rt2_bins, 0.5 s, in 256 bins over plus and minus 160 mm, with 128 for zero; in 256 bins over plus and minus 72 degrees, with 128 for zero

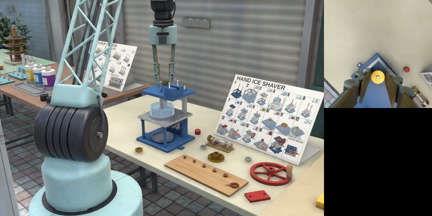R 365 -699 267, 0 0 -100, -77 -63 0, 39. Base. Camera -679 415 686, 65 -68 -35, -73 -68 -3

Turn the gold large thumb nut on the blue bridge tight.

0 128 128 128 128 128 206 199 128 128 128
